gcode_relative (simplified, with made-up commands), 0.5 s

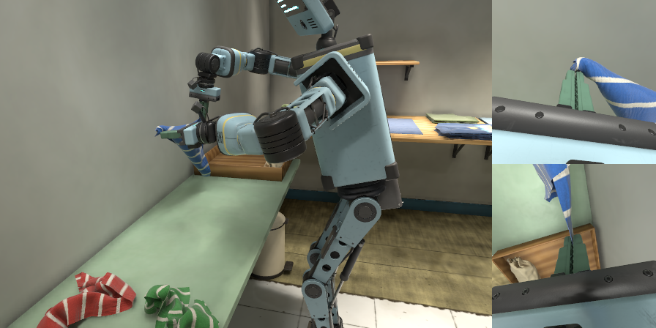R 521 41 283, 17 1 -99, 99 -1 17, 2. L 519 346 287, 100 0 -9, -1 -100 0, 2. Base. Camera -32 1307 548, 27 -91 -32, -96 -28 -3

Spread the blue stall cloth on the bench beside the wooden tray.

T1 G91 G1 X-36.2 Y21.1 Z-1.6 A0.3 B3.1 C-12.0 S0.4
T2 G91 G1 X3.7 Y10.7 Z-2.4 A1.5 B7.2 C-10.7 S0.0
